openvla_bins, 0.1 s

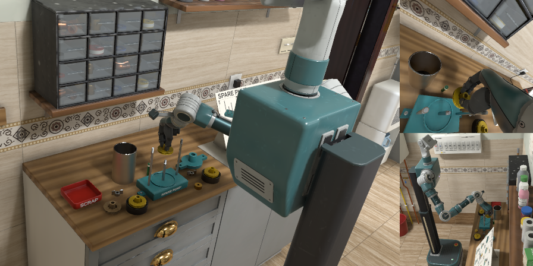R -119 41 1433, -15 86 48, -37 -50 78, 11, tips 15 31 124, 23 56 125, 7 58 126, -10 43 56, -22 42 51. Base. Camera 1721, 15 -87 -47

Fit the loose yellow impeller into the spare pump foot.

130 128 120 129 117 122 0 128 128 128 128 128 128 128 128 128 128 128 128 128 128 128 128 128 128
